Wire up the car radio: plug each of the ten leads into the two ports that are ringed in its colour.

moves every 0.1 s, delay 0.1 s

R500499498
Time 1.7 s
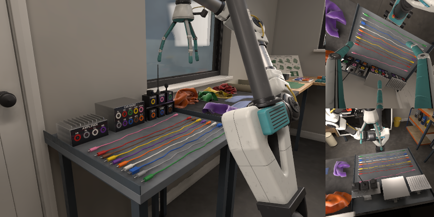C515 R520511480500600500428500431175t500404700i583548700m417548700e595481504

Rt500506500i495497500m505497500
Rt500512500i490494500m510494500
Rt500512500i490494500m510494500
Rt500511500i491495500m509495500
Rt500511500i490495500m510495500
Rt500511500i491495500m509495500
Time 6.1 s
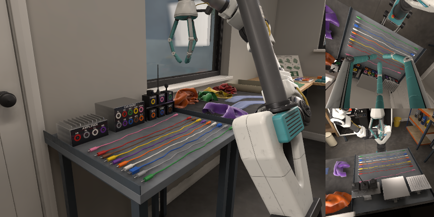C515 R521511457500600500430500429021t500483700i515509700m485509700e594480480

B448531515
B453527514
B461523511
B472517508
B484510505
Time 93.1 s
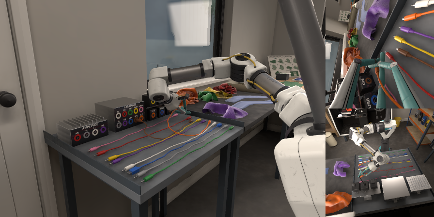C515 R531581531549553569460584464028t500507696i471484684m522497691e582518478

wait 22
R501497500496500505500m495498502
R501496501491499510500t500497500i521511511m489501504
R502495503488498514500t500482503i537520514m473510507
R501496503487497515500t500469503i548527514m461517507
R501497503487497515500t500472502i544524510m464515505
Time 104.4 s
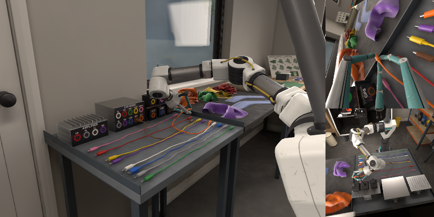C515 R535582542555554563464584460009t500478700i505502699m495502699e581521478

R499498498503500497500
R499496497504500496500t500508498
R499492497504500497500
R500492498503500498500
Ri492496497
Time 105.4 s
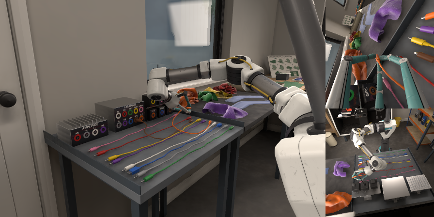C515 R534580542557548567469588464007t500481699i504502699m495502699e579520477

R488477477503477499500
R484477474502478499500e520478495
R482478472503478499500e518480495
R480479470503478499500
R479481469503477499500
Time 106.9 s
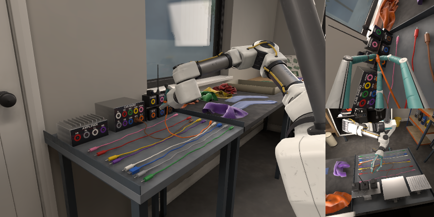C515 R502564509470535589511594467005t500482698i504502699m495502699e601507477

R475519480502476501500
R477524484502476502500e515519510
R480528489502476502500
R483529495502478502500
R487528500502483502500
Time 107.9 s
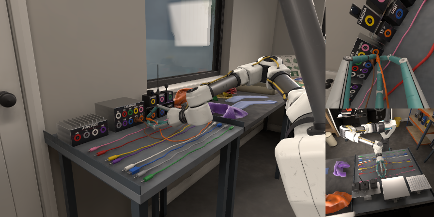C515 R484583500428529563522596481005t500482698i503502699m495502699e612521484

hold
R495500504501497501500
R490502509502495502500
R488502511e503514505
R490501508501497501500e503514505
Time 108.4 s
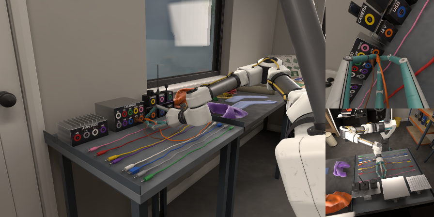C515 R482584503425528561522596483005t500482698i503502699m495502699e612524485

R493498505e501510503
R495498504e500506502
R495498502
R495499502
hold
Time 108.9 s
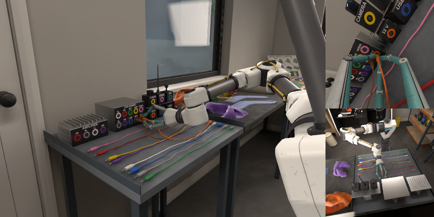C515 R479584504424527560522596483005t500482698i503502699m495502699e612526486

R497498502
R497499502
R497499502
hold
hold
R497500503t500518494i476486488m524486488
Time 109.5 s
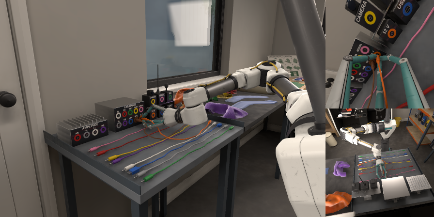C515 R478583505424527559521596483005t500483698i503502699m495503699e612526486

R496500505t500520493i473484485m527485486
R494500506t500520493m527484485
R494500507
R493500507
R493501507
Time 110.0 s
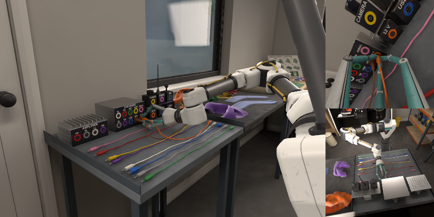C515 R478583506424527559521596484004t500485697i503503699m496503699e611526486

hold
hold
Rt500519494
hold
hold
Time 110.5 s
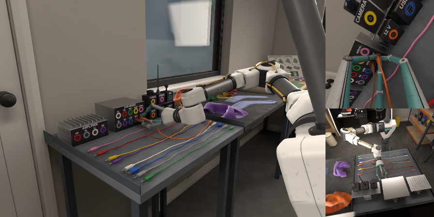C515 R477583507424527559521596484004t500485697i503503699m496504699e611526486

R499500501
R500500499
R501500498
R502500498
hold
R501499498
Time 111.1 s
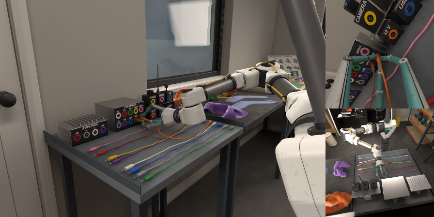C515 R477583507424527560521596484004t500484697i503503699m496503699e611527486

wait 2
Rt500510497i486491493m514492493
Rt500500499i499500500m500500501
Rt500499500i501500500m499500500
Rt500499500i501501500m499501500
Rt500499500i501501499m499501499
hold
R500497499
R501493498t500501500
R501491498e500496498
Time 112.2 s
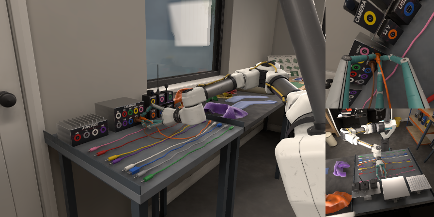C515 R477584507424527560522596483010t500481697i506504699m493505699e611526486

Rt500501500
Rt500502500m501498499
Rt500503500i499498500m502496499
Rt500504500i498497500m502495499
Rt500504500m503495499
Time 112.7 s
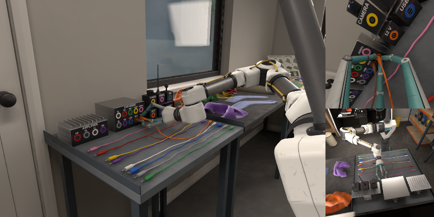C515 R478582506425527560522596483012t500484697i507506699m491508700e612525485

R501491496t500504500i497496499m503494498
R503480492500498499500m504494498
R503472487499494498500i497495498m504493498
R502468484497488496500i494493497m506492497e528492496
R499473480496483493500i497498498m503493498e529497497
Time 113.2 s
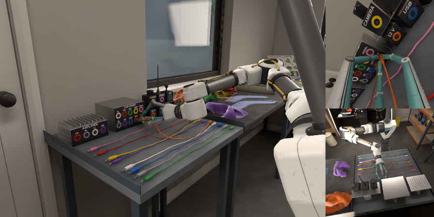C515 R478577505424528558523596483007t500489697i508504700m492507699e614523485

R496478479495480492500t500497501i506505500m494504500e526498497
R492482476496479492500t500496502i509507501m492507501e518497497
R489483474496479493500t500496502e509495497
R487486473497479493500t500497501e503498499
R485488473498479492500e496504502
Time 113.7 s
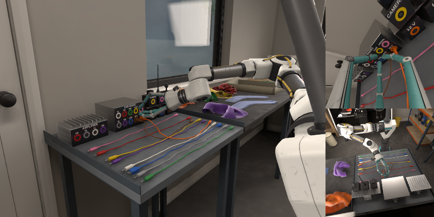C515 R475569494415540534538592486017t500485699i513508699m487507699e623520483

R484490473498479492500i501500500e491511505
R482492473499479492500
R481495473499479493500
R481497472500478492500
R481498472500478492500
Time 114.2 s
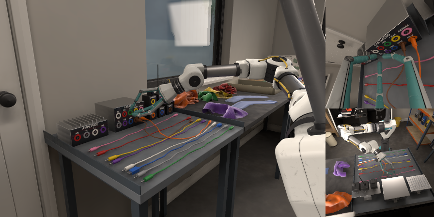C515 R468566481415552506551586497020t500483699i514508699m486508699e619522484

R481499472500478492500
R481500472501479493500
R480502473502479493500
R480503473503479493500
R479504473503480492500e455505495
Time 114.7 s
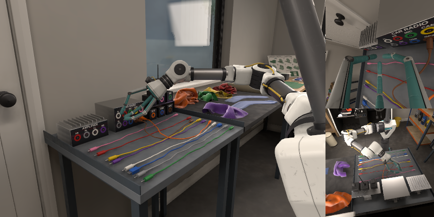C515 R460567468425563479560578518020t500483699i514508699m486508699e601530486

R479505473503480492500e453503492
R479505473504480492500
R479507473504480493500
R479508474505480493500
R479509475505480494500
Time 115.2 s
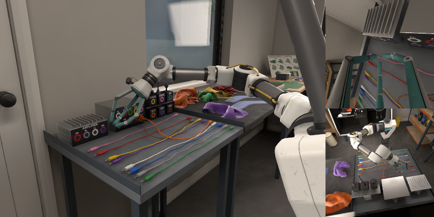C515 R452570456441571463560570538020t500483699i514508699m486508699e585530483

R480509476506480494500
R482510476506481494500
R483512478506482495500
R487509483505486496500
R493506490
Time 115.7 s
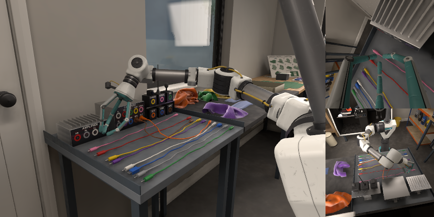C515 R445576446460579454552561560020t500483699i514508699m486508699e563532473

R498501495
hold
hold
hold
R494501488
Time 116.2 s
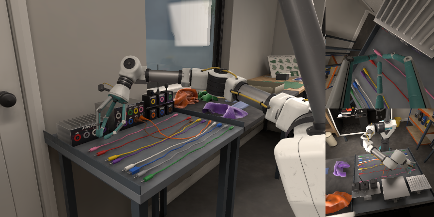C515 R443578444465581453549558565020t500483699i514508699m486508699e558532470

R487504479500501500500
R484510473500502500500
R486514477500503500500
R492515485
R497515492
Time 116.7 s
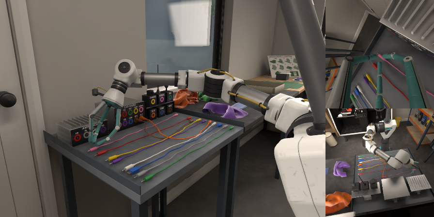C515 R438581436464581454550558564020t500483699i514508699m486508699e554533468

R500513497
R500511498
R500508499e499505500
R500505499m499501501
R500505499i501502501
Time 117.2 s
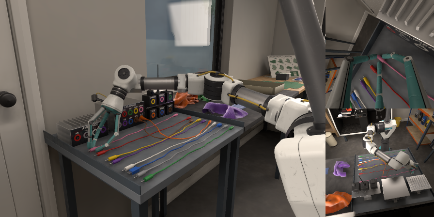C515 R438586435463581454550559564018t500483699i514506698m486506698e554535468

Ri501503501m498503501
R500504498i501504502m498504502
Rt500502500i499503501m501503501
Rt500504500i497501501m503501501
Ri496501501m504501501
Rt500504500i497501501m504501501
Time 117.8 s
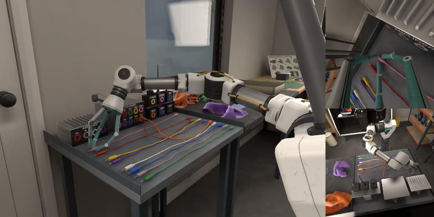C515 R438586435463581454550559564015t500485699i513505698m487504698e554535468

Rt500501500i499502501m501502501
Rt500502499i497501499m502501499
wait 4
R499482496501501499500
R497463492
R488456477502502499500
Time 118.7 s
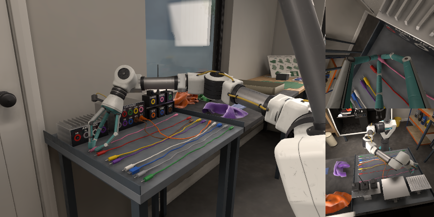C515 R437582434464581455551558563011t500488698i511505699m489505699e553533467

R482467463503503498500m503500500
R480495464503503497500
R485514475503503498500
R493517489
hold
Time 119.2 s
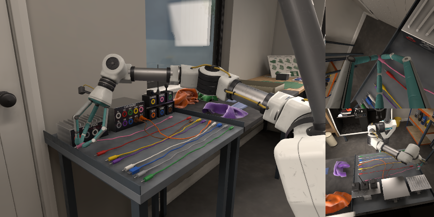C515 R431579423464584459555554564011t500488698i511505699m489505699e546529459

hold
hold
hold
R502504501494500505500i499500500m501500500
R504507503488500510500i500500501m500501500
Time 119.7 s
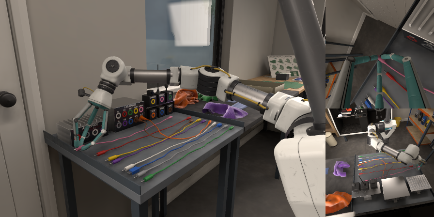C515 R431579423463583458554556563012t500488698i511505699m489505699e547530460

R505511505484500514500t500499500i501501500m499501500e528538534
R505512505483500515500t500499500i501501500m498501500e528543532
R505511503483500515500t500500499m498501500
R504511503483500514500
R502508502488500510500t500504499
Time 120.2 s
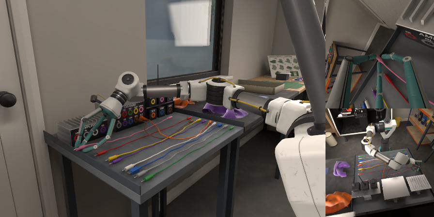C515 R432581424449563442541578548018t500482699i512506699m487506699e557542472

hold
Rt500508499
Rt500501500i498500501m503500500
Rt500499500i496499501m505498500
hold
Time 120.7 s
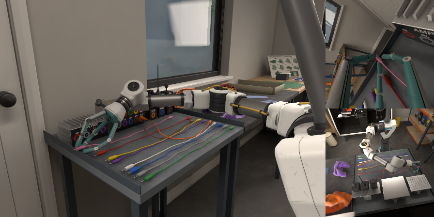C515 R432582424445555437536584541018t500479700i511506700m489506699e561551475

Ri495497500m504498500
Rt500501500i495497500m504498500
Ri495497500m504498500
Ri496497500m504498500
Rt500503499i498499499m501499499
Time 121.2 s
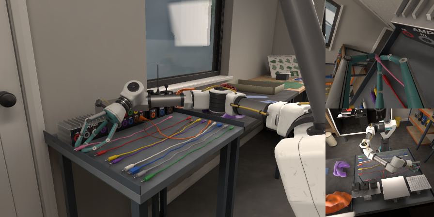C515 R432582425445555437536584541011t500477700i505503700m494503700e561552475

Rt500507498i493496496m506497497
Rt500509497i490495495m509495496
hold
R501500499499500501500m508496497
R501499499497500503500
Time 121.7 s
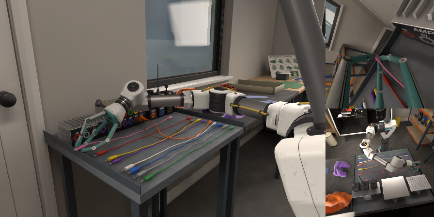C515 R431582424445554437536584541008t500479699i504502699m495502699e561552475

R501496500496500504500
R501493500496500504500
R501493500
hold
hold
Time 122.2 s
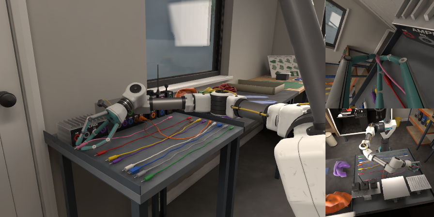C515 R432580425442549435532587537007t500480699i504502699m495502699e563555476

hold
R507493504499508501500t500508498i489494495m510495496
R514486510499516502500t500512496i484491492m515492493
R524479518498522502500t500513496i483491492m516491492
R529476523498523503500
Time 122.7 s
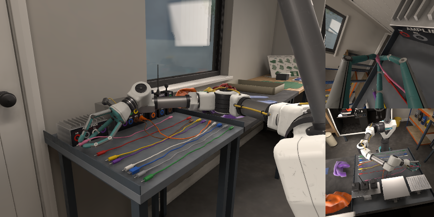C515 R434578427435548441535588532006t500481698i504502699m495502699e568554479

R531477527498523503500
R533478530498523503500e554466513
R534480530499523503500
R534481531499523502500
R533484531499523502500
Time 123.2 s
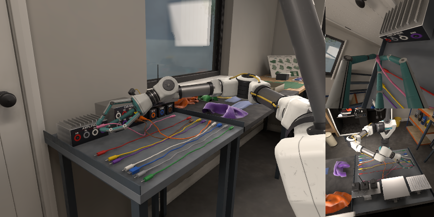C515 R446569442416543467539590517005t500481698i504502699m495502699e592539487

R532486531499522502500
R527489525499519502500e529441482
R521492518500515502500e517447479
R516495514500511501500e508449475
R515498511500509500500e508468483
